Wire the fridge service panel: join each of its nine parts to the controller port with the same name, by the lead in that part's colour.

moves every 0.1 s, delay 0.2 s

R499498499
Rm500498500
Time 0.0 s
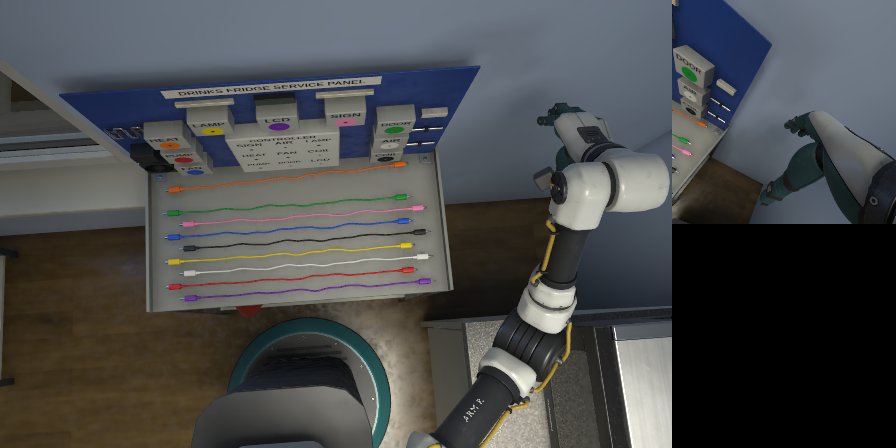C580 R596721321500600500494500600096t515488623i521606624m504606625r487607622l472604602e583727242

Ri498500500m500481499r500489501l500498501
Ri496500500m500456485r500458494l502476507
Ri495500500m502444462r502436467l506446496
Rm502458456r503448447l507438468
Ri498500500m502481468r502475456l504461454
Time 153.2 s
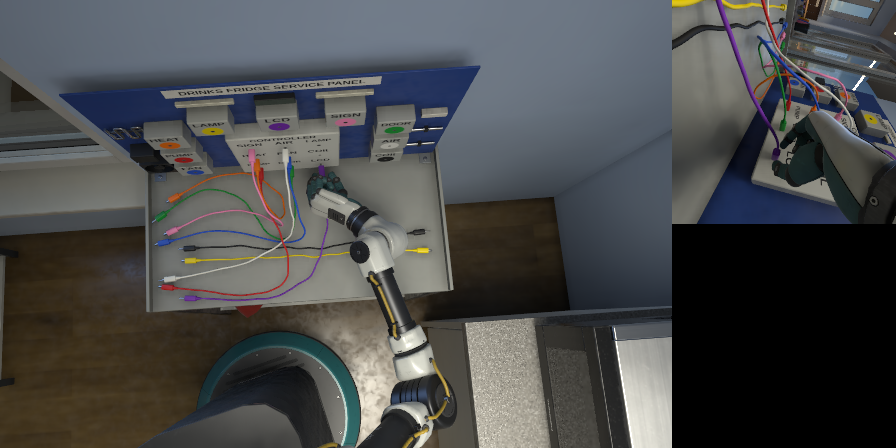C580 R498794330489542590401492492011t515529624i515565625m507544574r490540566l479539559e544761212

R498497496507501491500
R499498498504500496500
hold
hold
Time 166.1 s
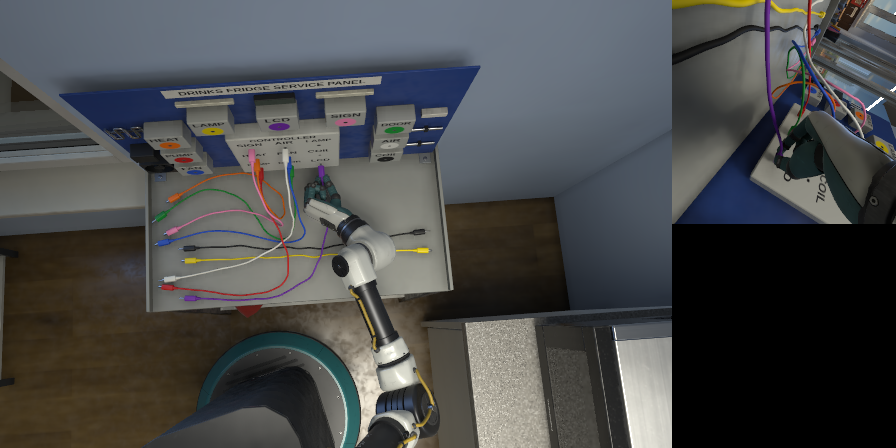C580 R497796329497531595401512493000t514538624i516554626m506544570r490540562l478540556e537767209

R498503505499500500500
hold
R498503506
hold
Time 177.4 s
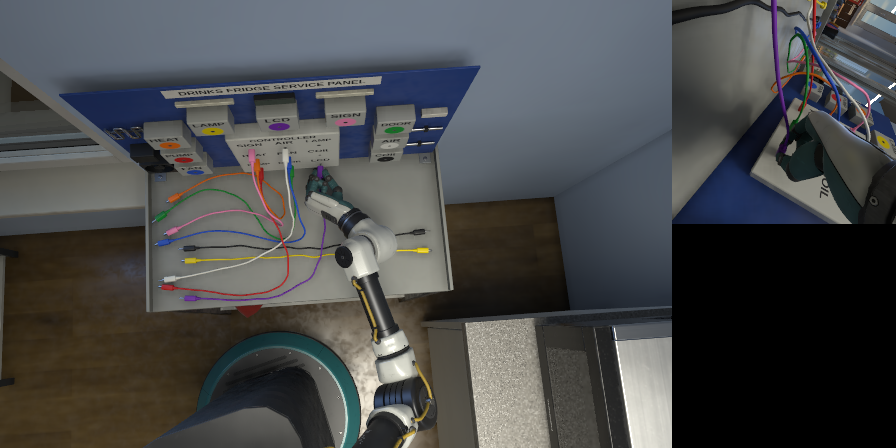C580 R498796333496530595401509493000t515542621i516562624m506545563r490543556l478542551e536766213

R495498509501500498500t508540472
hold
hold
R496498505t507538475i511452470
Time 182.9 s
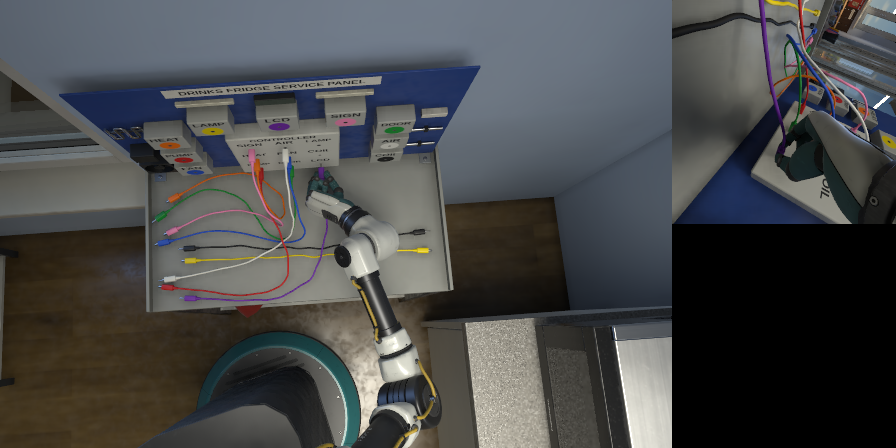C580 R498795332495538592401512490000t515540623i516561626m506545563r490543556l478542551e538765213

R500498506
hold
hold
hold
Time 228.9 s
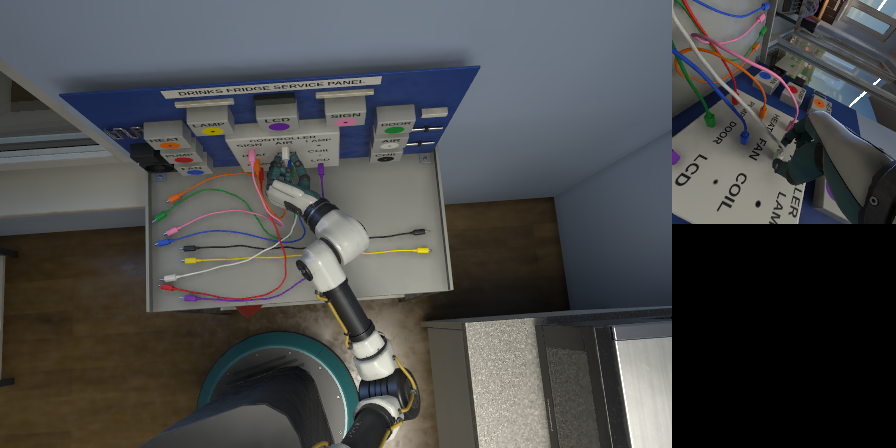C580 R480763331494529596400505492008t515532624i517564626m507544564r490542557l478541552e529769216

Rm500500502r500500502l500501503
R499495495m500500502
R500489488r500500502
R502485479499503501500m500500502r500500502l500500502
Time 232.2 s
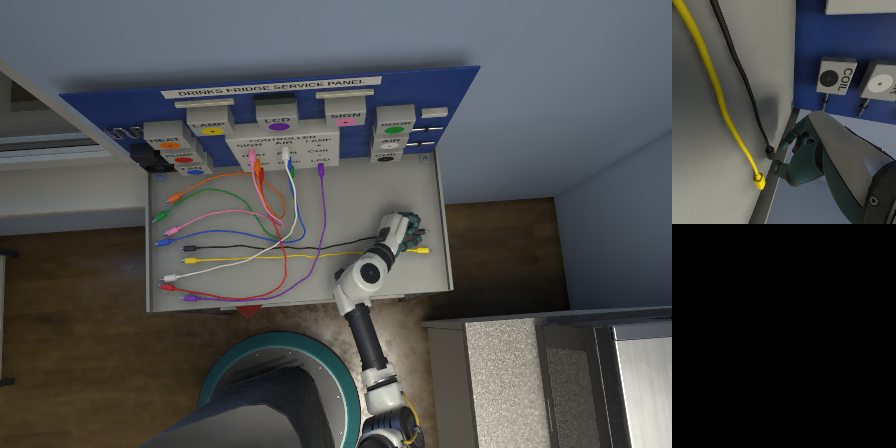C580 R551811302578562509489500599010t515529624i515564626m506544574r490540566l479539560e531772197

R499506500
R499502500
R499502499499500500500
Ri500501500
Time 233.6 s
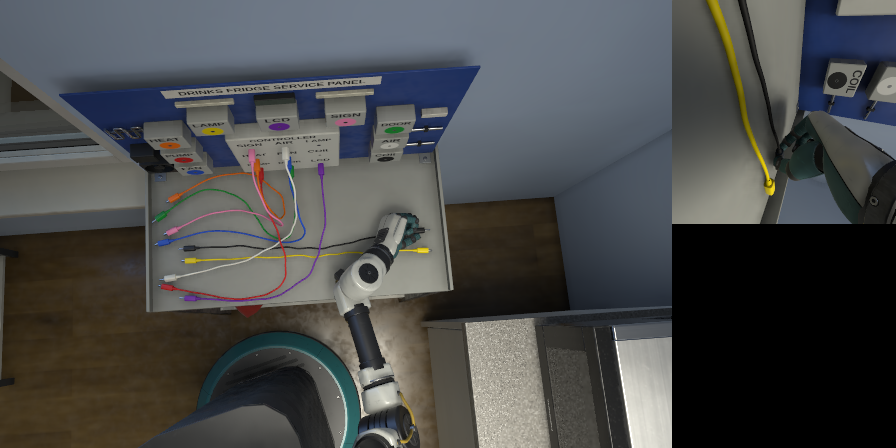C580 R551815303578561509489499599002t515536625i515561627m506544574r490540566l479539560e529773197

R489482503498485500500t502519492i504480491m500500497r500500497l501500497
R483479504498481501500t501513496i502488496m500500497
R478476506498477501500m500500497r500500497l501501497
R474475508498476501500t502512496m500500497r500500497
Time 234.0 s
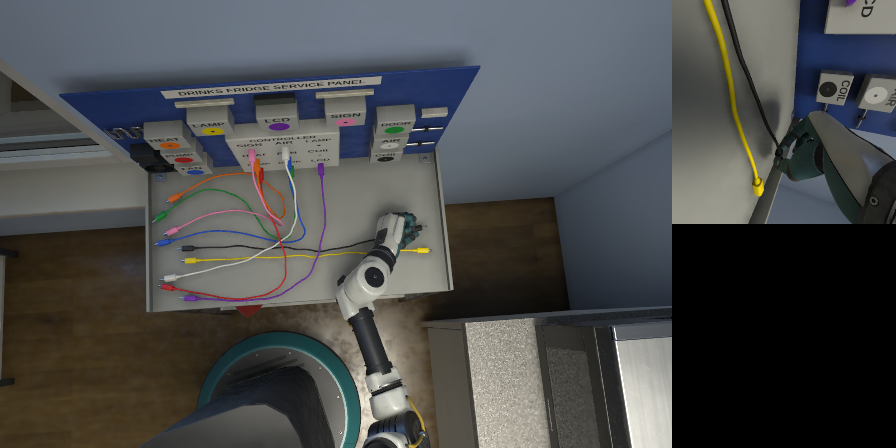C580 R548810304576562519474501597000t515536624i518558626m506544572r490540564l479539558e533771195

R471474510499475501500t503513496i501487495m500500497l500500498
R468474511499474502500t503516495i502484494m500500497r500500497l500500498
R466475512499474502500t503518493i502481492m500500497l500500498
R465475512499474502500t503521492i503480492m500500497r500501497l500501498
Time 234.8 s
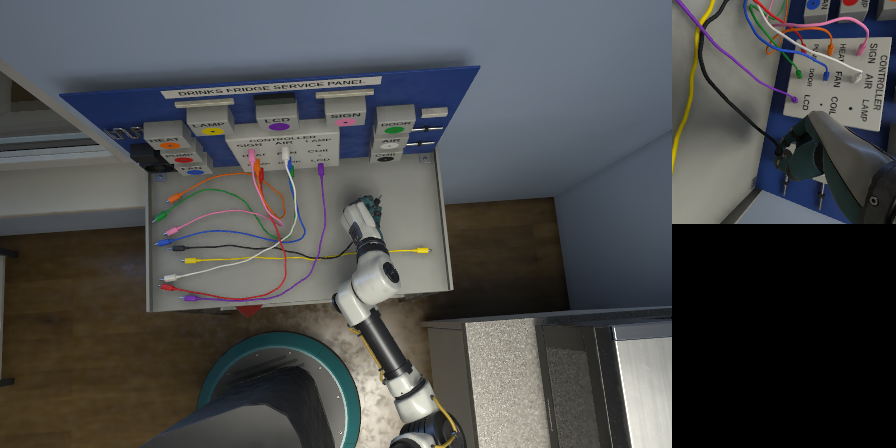C580 R524791313545565561418502558000t515537624i519558626m506544565r490541558l479540552e548762196

R466480513500474502500l500501499
R467482513500474502500
R470484513501475502500r500501499
R475488512501478502500
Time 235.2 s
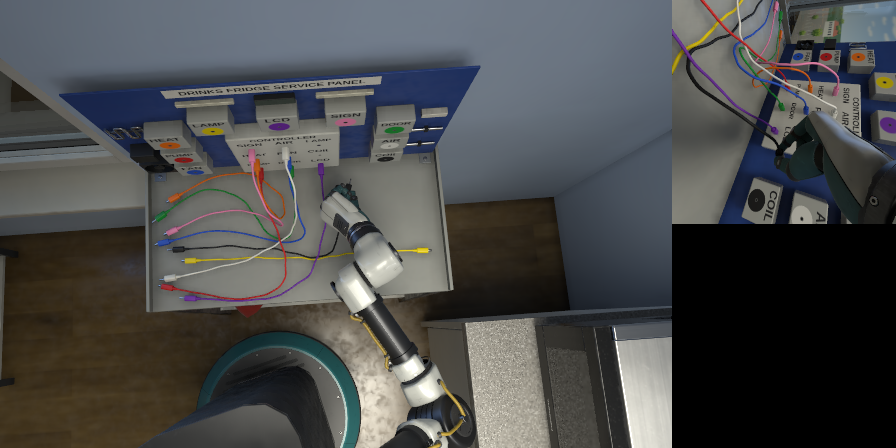C580 R509783319519565573403500525000t514537624i516558626m506545562r490542557l478541551e551758204

R481492511501481502500
R486495509501485501500
R492496508500490501500
R495497508500495501500t504518494i503482493
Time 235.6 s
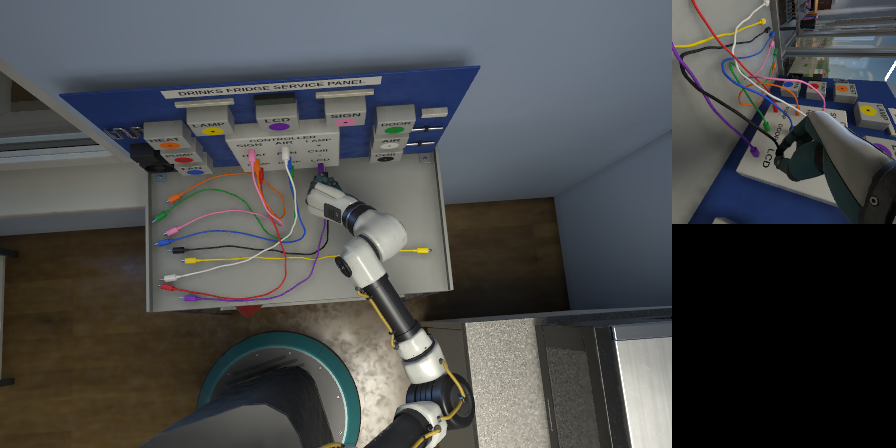C580 R499779324496564577400498497000t514537624i516558626m506545562r490543556l478542551e551755214

R497498507t504511496i502489496
R498499504
R499499502t502512496
hold
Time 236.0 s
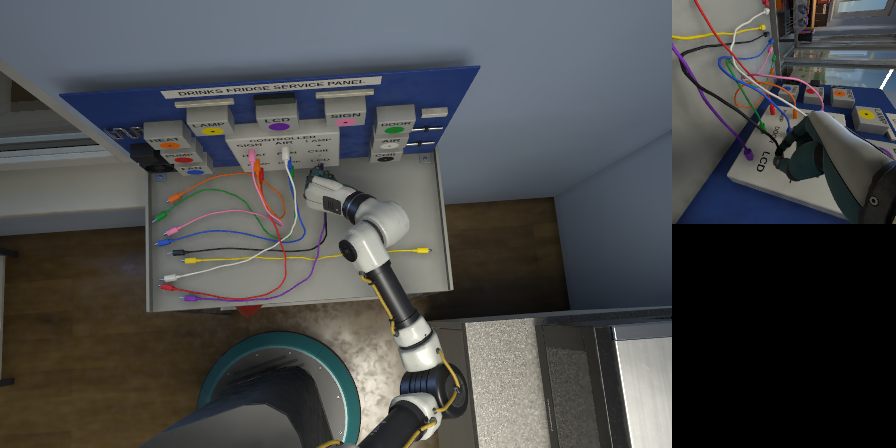C580 R497778327491564576401497490001t515536624i516558626m506545562r490543556l478542551e548755219

hold
hold
R500498502503499500500
R501499504505499500500
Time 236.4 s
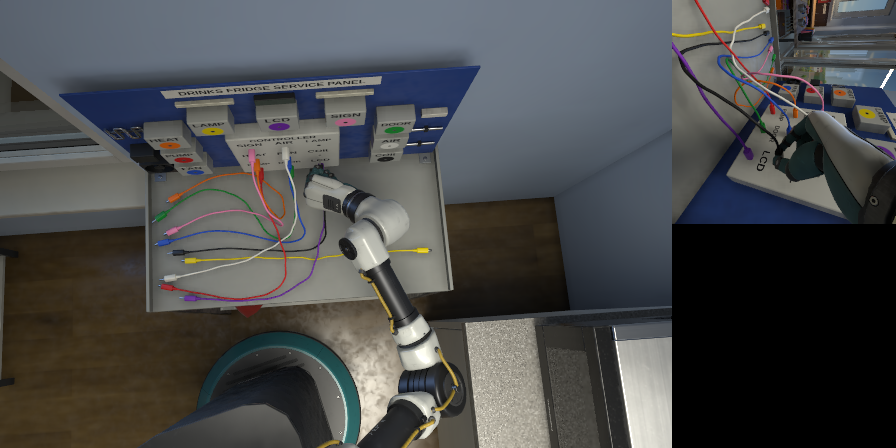C580 R497779328491564576401497490001t516536624i516559626m506545562r490543556l478542551e547756220

R501499505
R499499505502500500500
R498498506
R498498506
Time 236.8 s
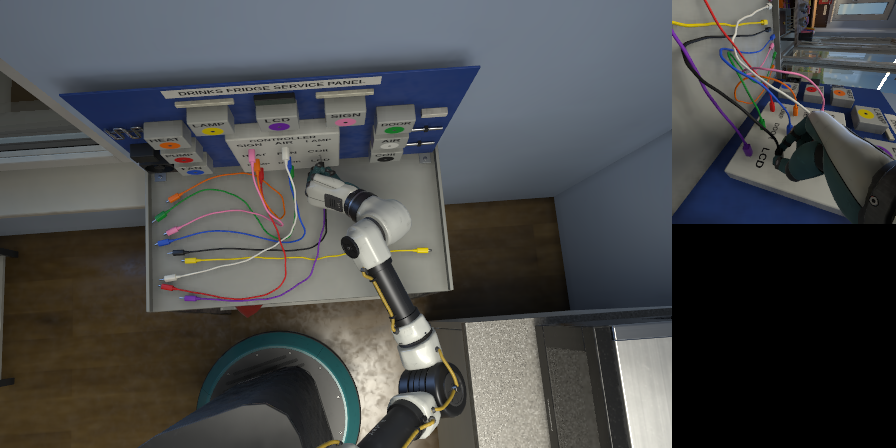C580 R498779330490560579401497489001t516536624i516559626m506545562r490543556l478542551e547755220

hold
R499498502t500514495i502485495
R499499502t500517494i503483494
Rt500519493i503481493
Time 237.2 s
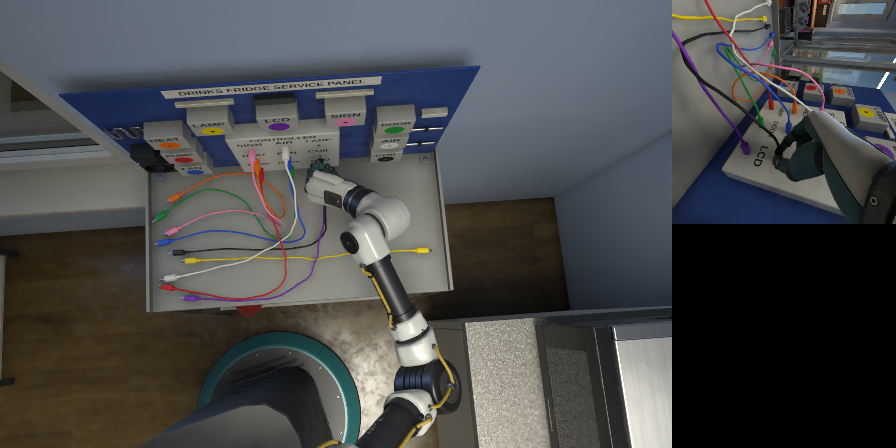C580 R498778331490560579401497489001t517536624i516559626m506545562r490543556l478542551e546756221

Rt501522492i504478491
Rt501524490i504476489
R499499502t503533483i507467482
R499499503t503535482i508465481
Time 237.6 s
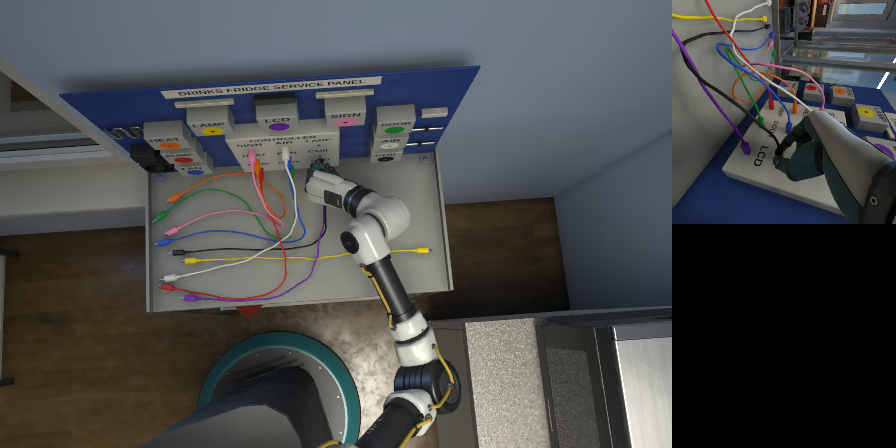C580 R498778331490560579401497489000t517537624i516558626m506545562r490543556l478542551e545756221

R499499505i508465480
R499499506
R500499506
R500498506
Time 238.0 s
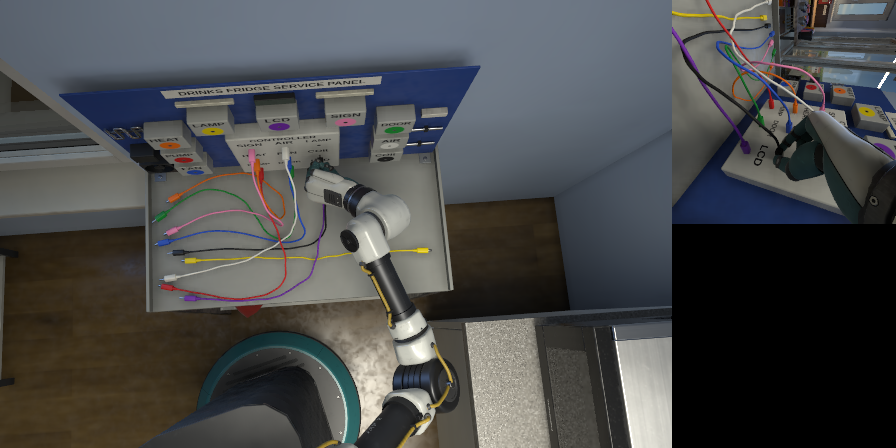C580 R498779332489560579401497489000t516537624i516558626m506545562r490543556l478542551e545756222

R500498506
R499499506
hold
hold
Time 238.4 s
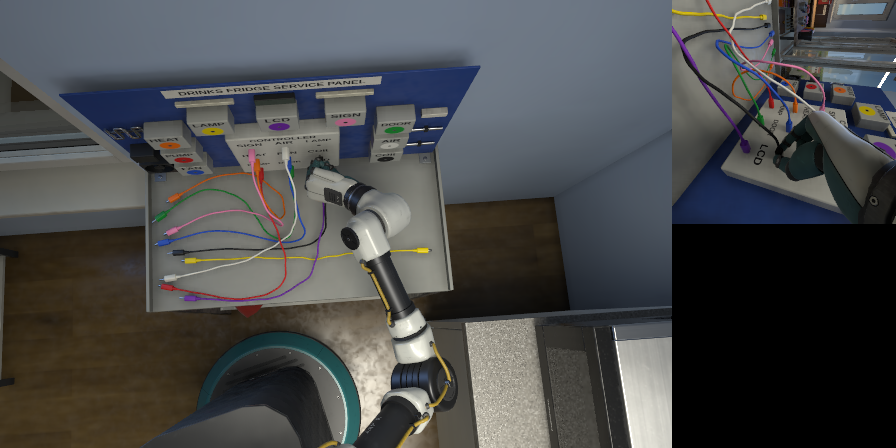C580 R498778332489560579401497489000t517537624i516558626m506545562r490543556l478542551e544757223

hold
R500499506
R500499507
R500499509
R500499510
R500499512t501534482i507464480
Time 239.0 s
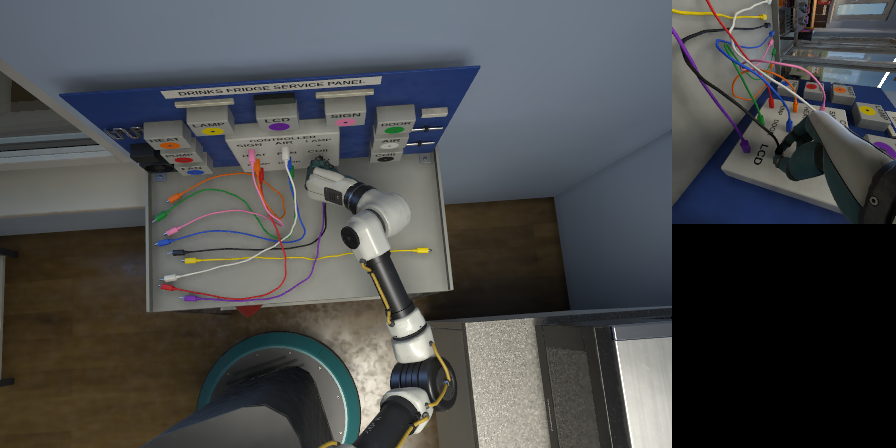C580 R498778333489560579401497489000t517538624i516558626m506545562r490543556l478542551e544757223

R500499510
R500500509t503534482
hold
R500501509
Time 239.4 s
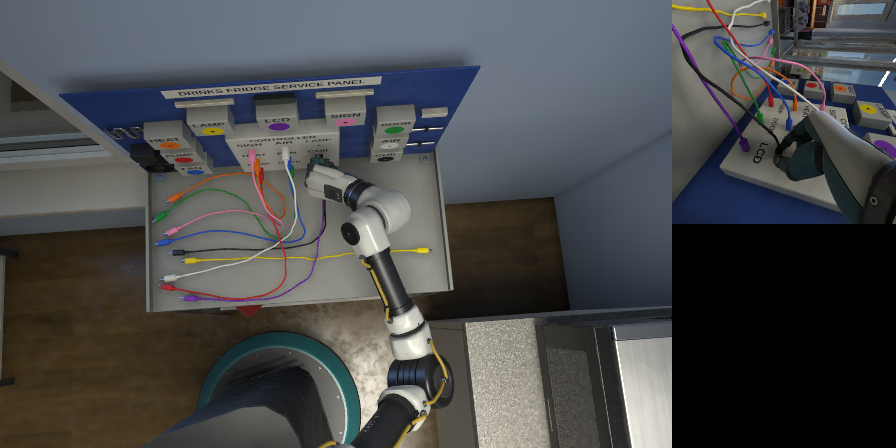C580 R498778334489561579401497488000t517538624i516559626m506545562r490543556l478542551e543757224

hold
R500501508
R500500507
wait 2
R499500504
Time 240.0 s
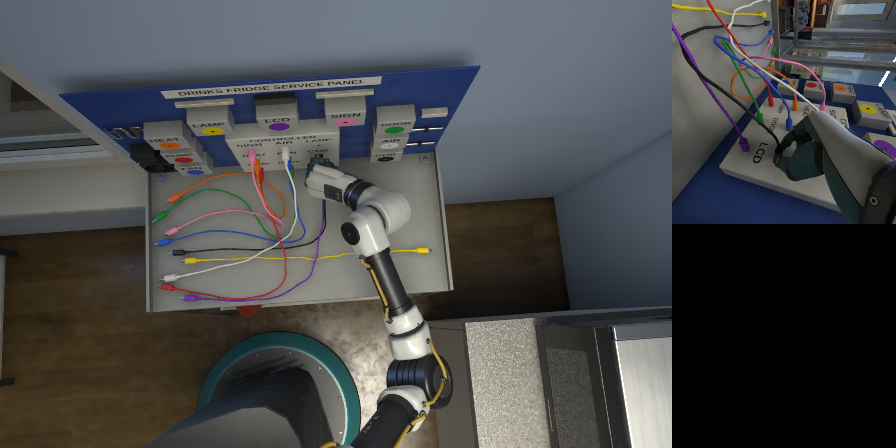C580 R498778334489560579401497489000t518538624i517559626m506545562r490543556l478542551e542757225

R499500500
R499500498
R499500496
R499500496
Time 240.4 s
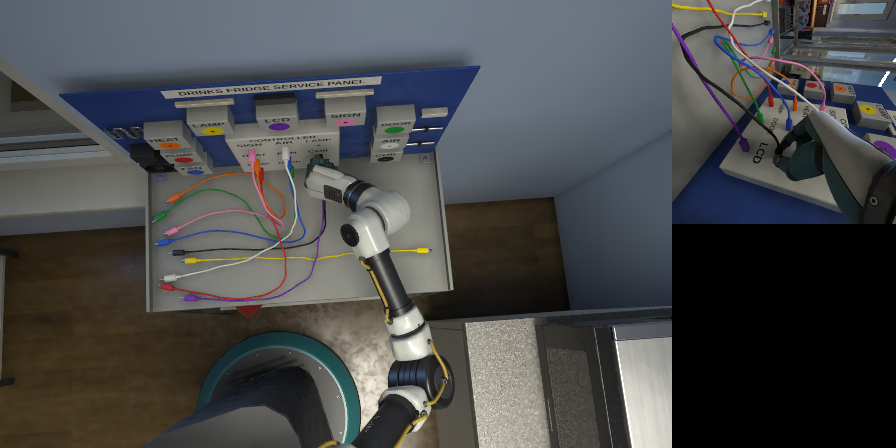C580 R498778334489560579401497489000t517538624i516559626m506545562r490543556l478542551e543757224

hold
hold
Rt503527488i505471486
Rt501509497i501490497
Rt500499500i500501500
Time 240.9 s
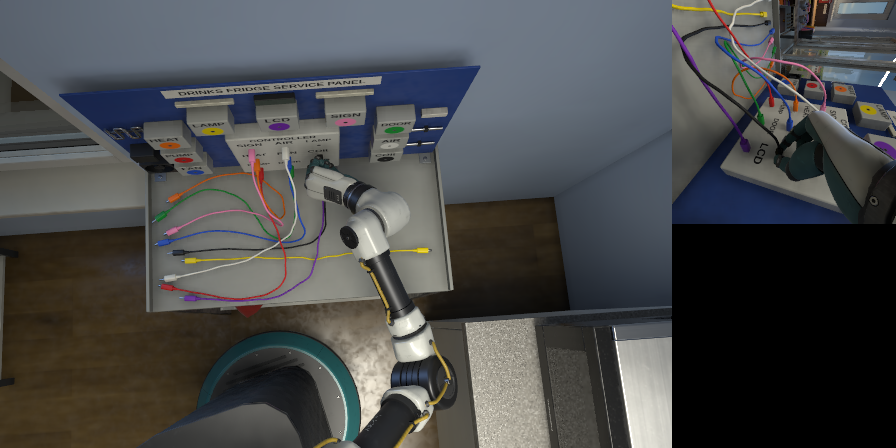C580 R498779333490560580401497489000t516538624i516559626m506545562r490543556l478542551e544757222

Rt500497500i500503500
Rt500496500i500505500
R499498498t500493500i499505499m500499505r500500503l500498504
Ri499503499m500499504r500499504l500499503
Rt500496500m500499508r500498507l501498506
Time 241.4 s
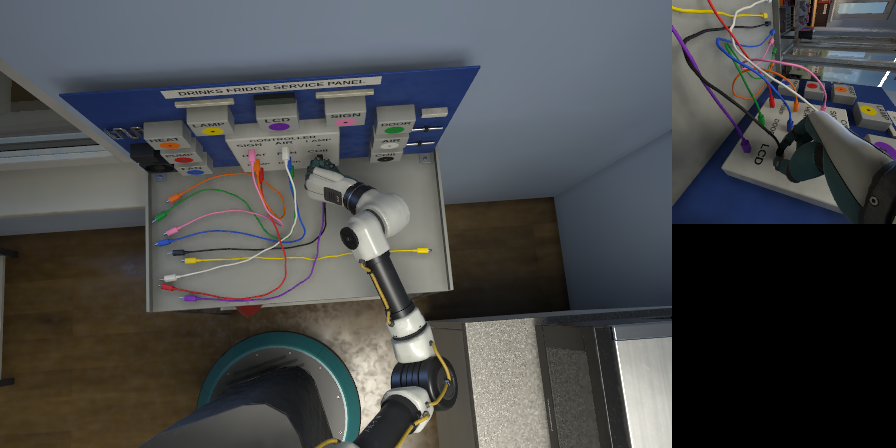C580 R498779333490560579401497489004t515534624i516562626m506545562r490543556l478542551e544757222

Ri500499500m500500505r500499504l501499504
Rm500500503r500501504l500500503
R499497498m500500502r500500502l500500502
R500491494m500500502r500500502
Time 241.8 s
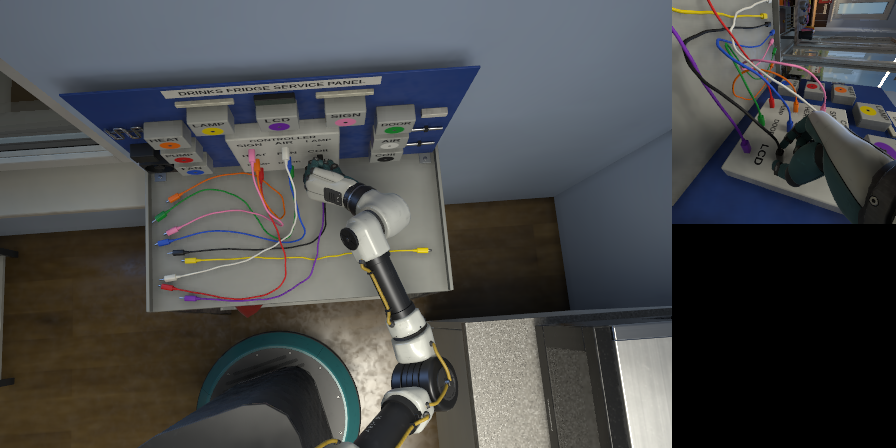C580 R498779333490560579401497489011t515529624i515566625m507543568r490541561l478540556e544757222

R502484489500501500500
R504479488499506499500m500500502r500499501l501500501
R506479488499512499500m500500502r500499501
R511484489499519499500
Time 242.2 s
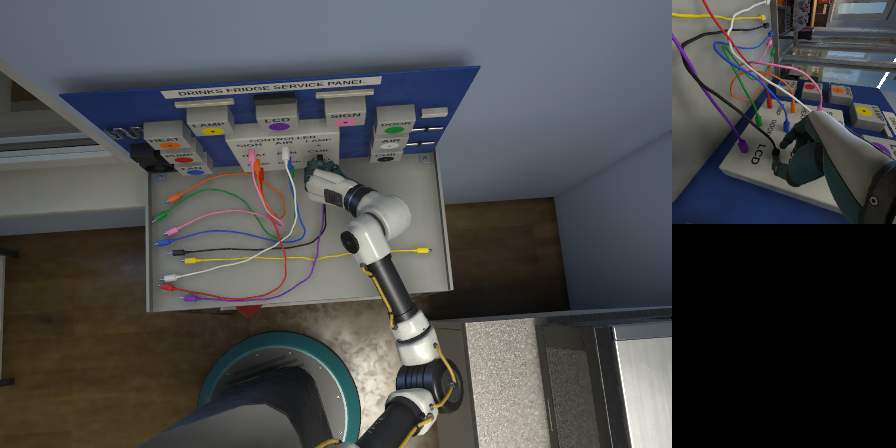C580 R498776331490560579401497490010t515529624i515565625m507544572r490541565l478539558e547755221

R517489488499524500500r500500501
R524498486499528500500
R528505484499529499500
R532513480499529499500
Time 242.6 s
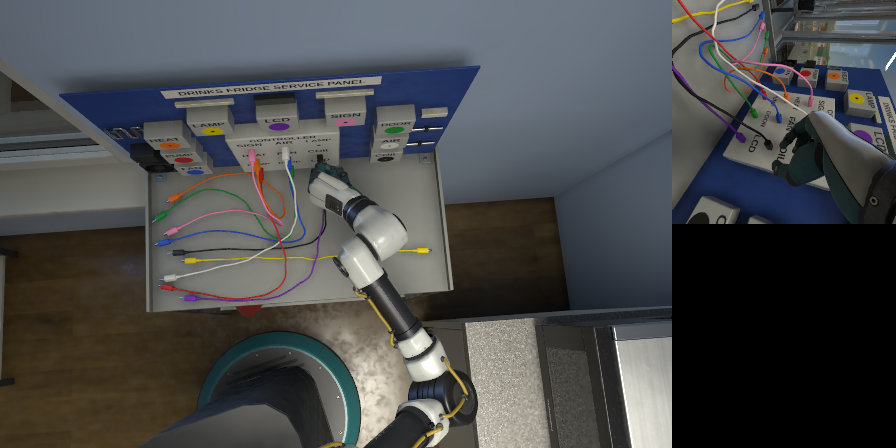C580 R504770326509562578401499513010t515529624i515565625m507543574r490540566l479539559e552754215

R534518478499529499500
R537524475499530499500
R537527474499530498500
R538530473499529498500
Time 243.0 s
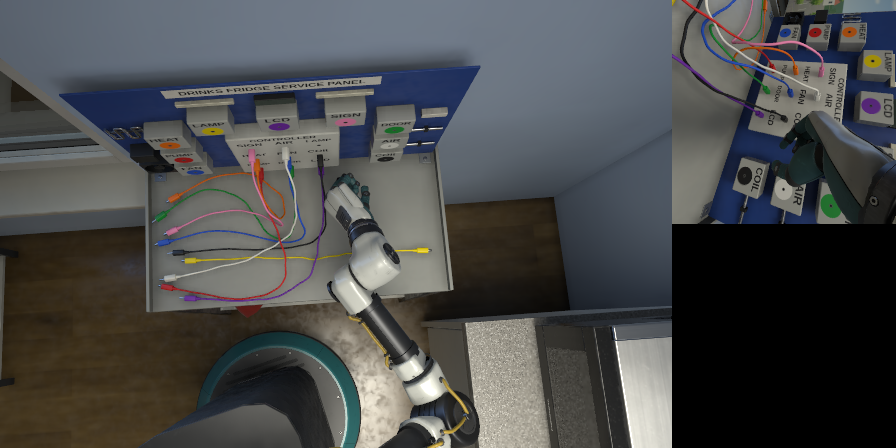C580 R517775319538563568413499549010t515529624i515564625m507543574r490541566l479539559e552757204

R538531473499529499500
R537532474500529499500
R536533474500529498500
R533533476500529498500
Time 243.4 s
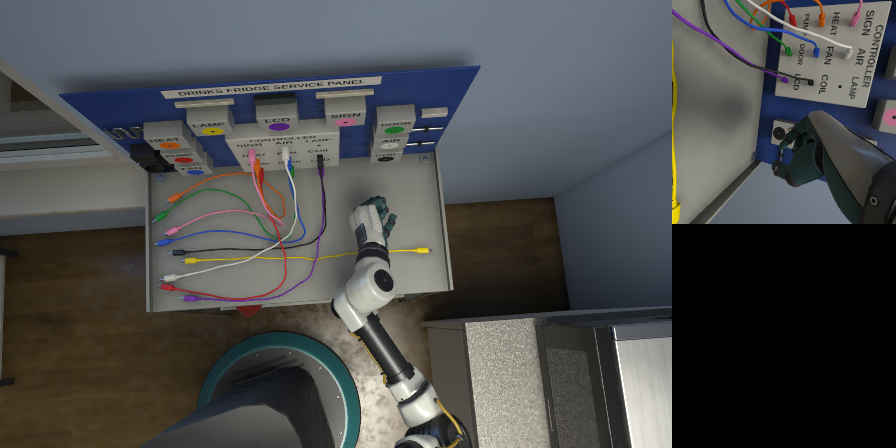C580 R534786307562563547439501579010t515529624i515564625m507543574r490541566l479539559e550761194

R529531478501528499500
R522528484501524499500
R516524488501520499500
R509516493501514499500
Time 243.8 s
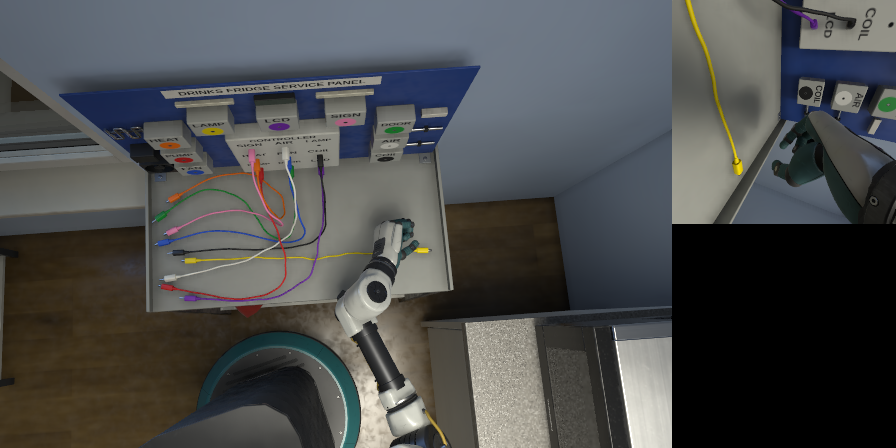C580 R548799297576562520474501597010t515529624i515564625m507543574r490541566l479539559e542767189

R505510496500510500500
R502505498500505500500
R500502499500503500500
hold
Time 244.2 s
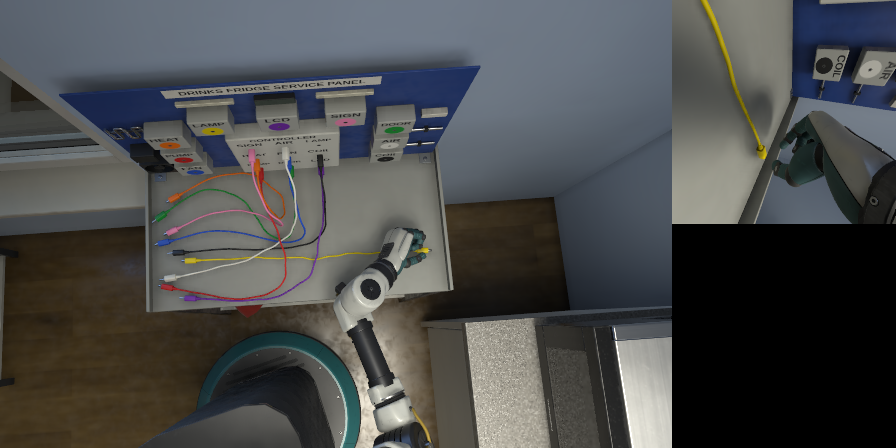C580 R553807292579562503496500600010t515529624i515564625m507543574r490541566l479539559e536770190

R500499500
hold
hold
hold
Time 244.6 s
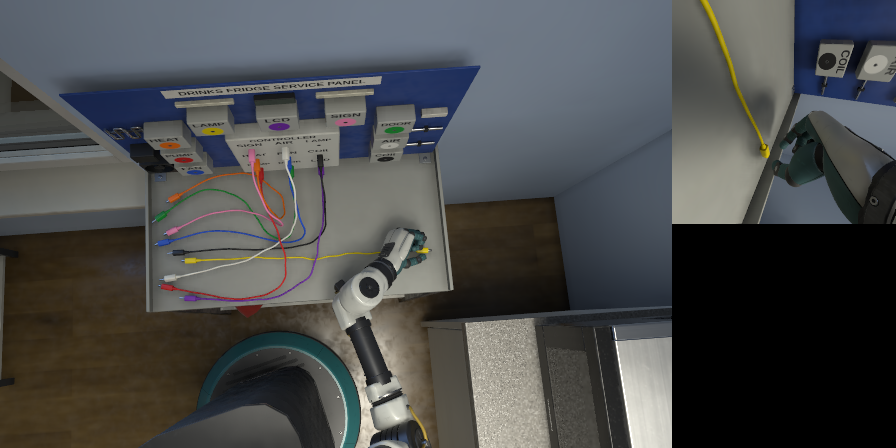C580 R553808292579562501498500600010t515529624i515564625m507543574r490541566l479539559e535771190

hold
hold
hold
R499499501
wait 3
R497504500
R496510499
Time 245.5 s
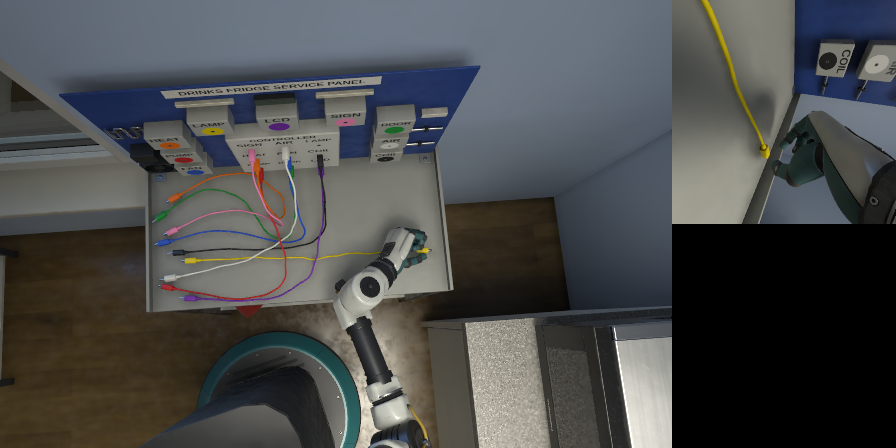C580 R554808292579562501498500600010t515529624i515564625m507543574r490541566l479539559e535771190

R497514499
R498514500
R499511501
R499507501
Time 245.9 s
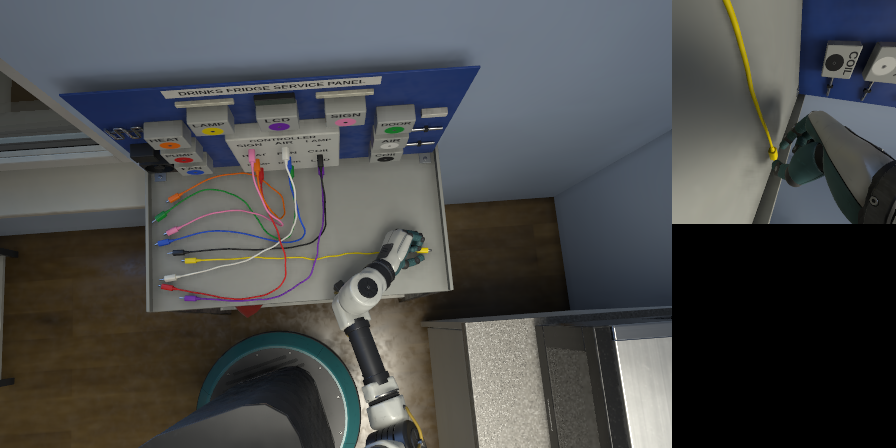C580 R553812292579562501498500600010t515529624i515564625m507543574r490541566l479539559e533772190

hold
R499501499
hold
Rt501501501
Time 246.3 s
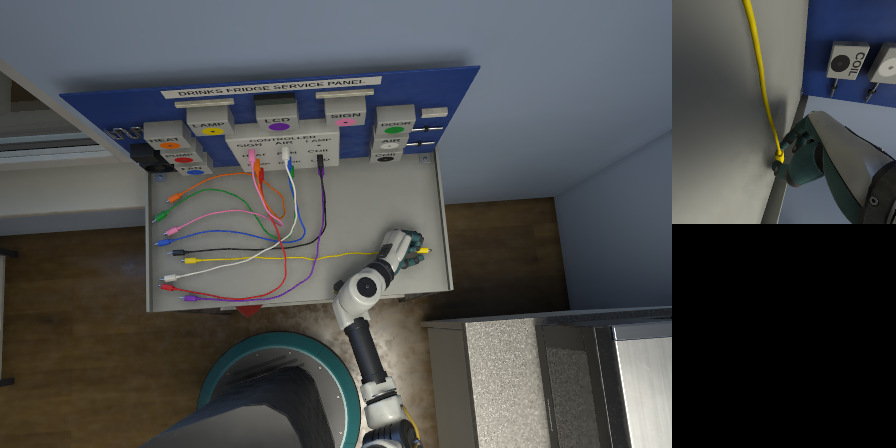C580 R553815292579561502498500600010t514529624i515564625m507543574r490541566l479539559e531773191

hold
Rt501504500i501495500
R499502499t501506500
Rt501506500
Rt501505500i501493500
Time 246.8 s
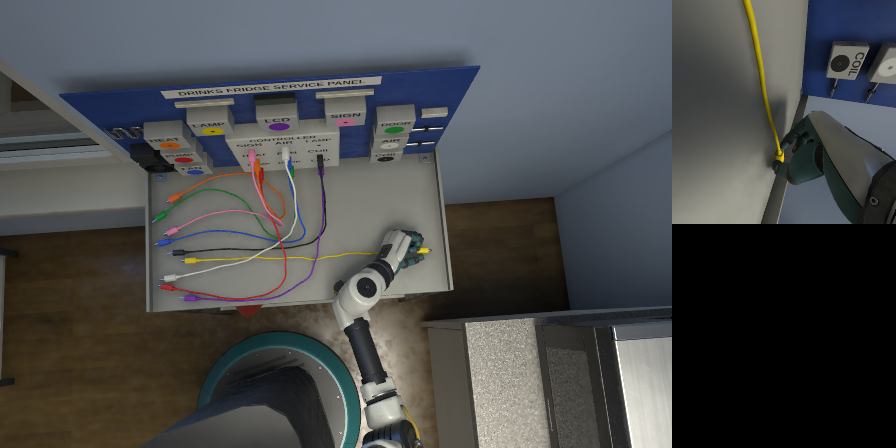C580 R553815292579561502498500600008t514530625i515564626m507543574r490541566l479539559e531773190

R499500499t501505500
R499496499499498501500t500506499i501492499
R497491500499495501500t500502499i501494498
R494487502499490501500t501511496i502487495m500500499r500500499l500500499
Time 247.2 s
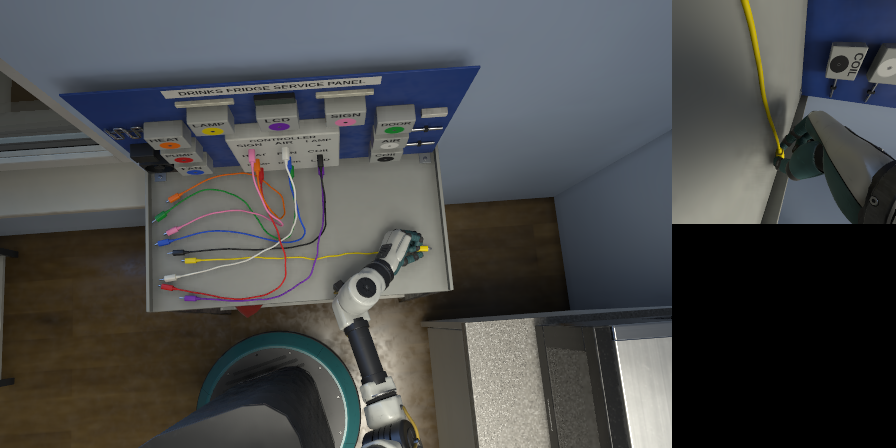C580 R553815292579561502498499600002t515536625i515562627m507543574r490541566l479539559e531773190

R488483505498485501500t502516494i503483494m500500497r500500497l500500497
R483479508497480501500t502514495i502487496
R477474512498476501500m500500497r500500497
R472471514498474502500m500500497r500500497l501501498
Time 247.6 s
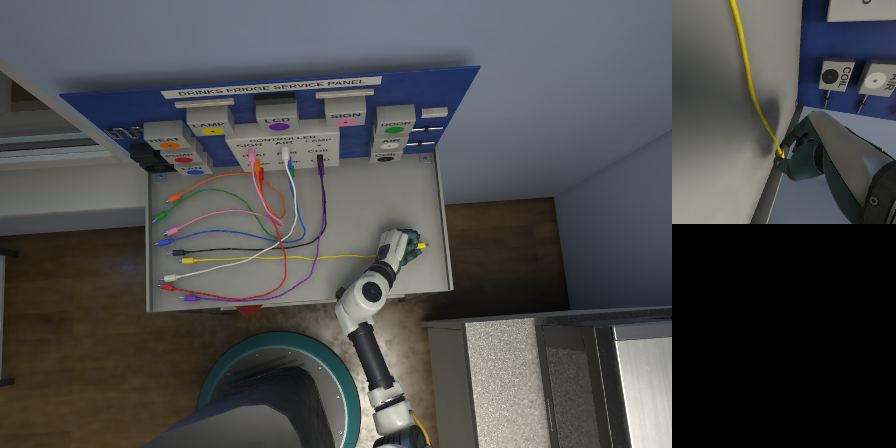C580 R550810294577563513482502598000t515536624i516559626m507544572r490541564l479539557e536770188

R467469516498473502500t502515495i503484494m500500497l501501498
R465466518499473502500t502517494i503481493m500500497r500500497l501501498
R462464520500473502500t502519493i504479492m500500497r500500497l500500498
R461463520500473502500t502522491i504477490m500500497l500500498
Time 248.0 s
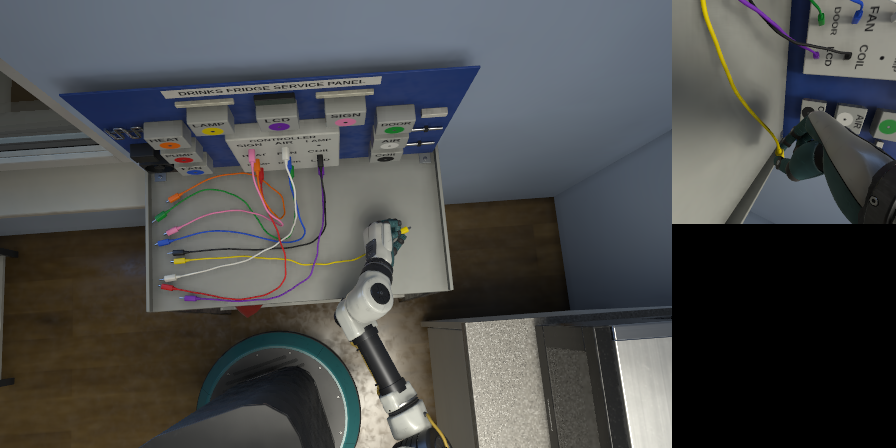C580 R538799301566565537449503586000t515536624i516559626m507544568r490540561l479540555e544765188

R461463520500473502500t503525490i504475489m500500497r500501497l500500498
R460463521500472501500t504526489i502474488m500500497l500501498
R461464521500472501500m500501498
R462465521500473502500t508525490r500501499
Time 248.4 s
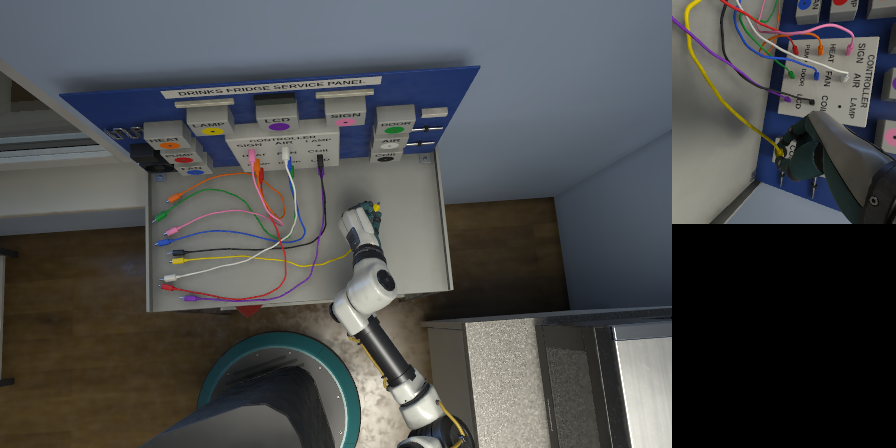C580 R523785309547566559421502561000t512538624i520558626m507544565r490541558l479540552e551760195

R464466520501473502500
R467468520501473502500
R472471519501474502500r499501499
R478476517501476502500
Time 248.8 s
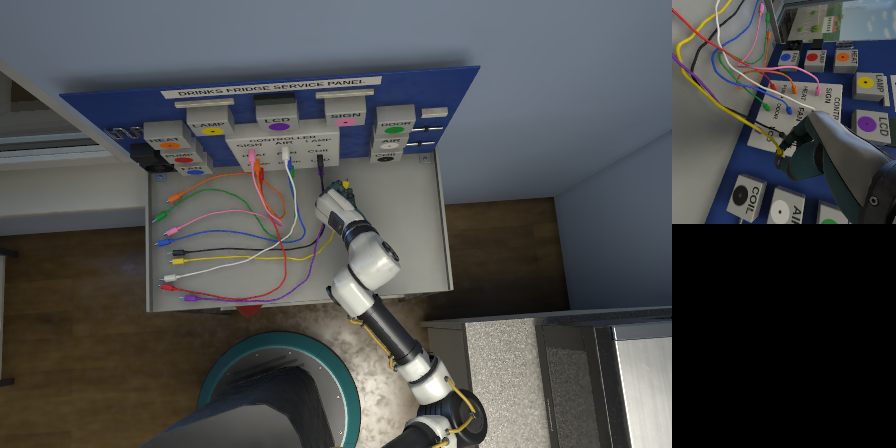C580 R507771318521566572404500528000t514537624i516558626m507545563r490542557l478541551e555753207

R485482514502480502500
R490488512502484502500
R494492510501489501500
R496496509t502519493i503481493m500500499l500501499
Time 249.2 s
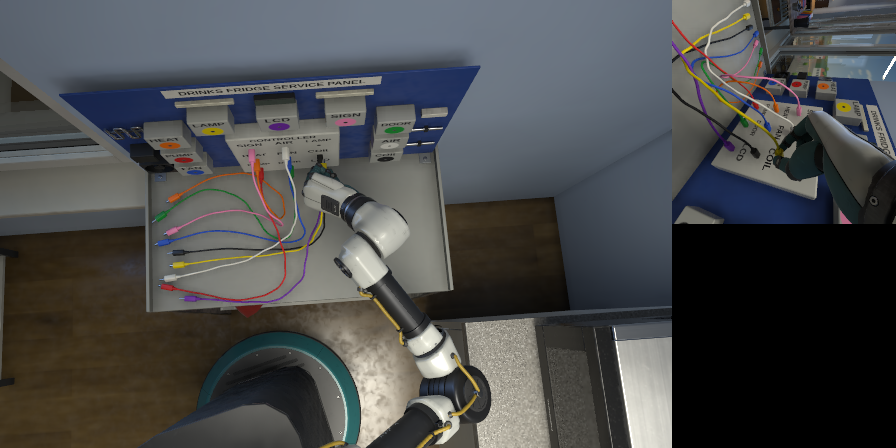C580 R499763324499565576400498500000t516537624i516558626m507545563r490543556l478541551e556747219

R497498507t502512496i502488496r500501499
R498499504
hold
R499499500
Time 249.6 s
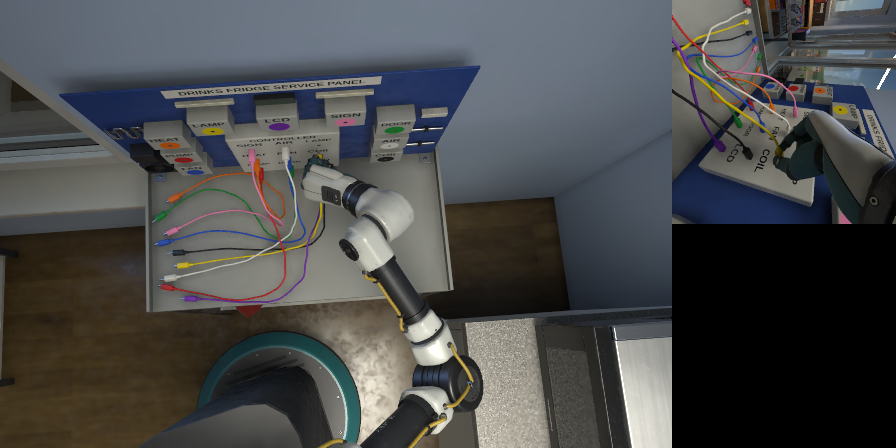C580 R497762328491564576400497491000t516536624i516559626m507545562r490543555l478542550e553748223

R499499500
hold
hold
hold
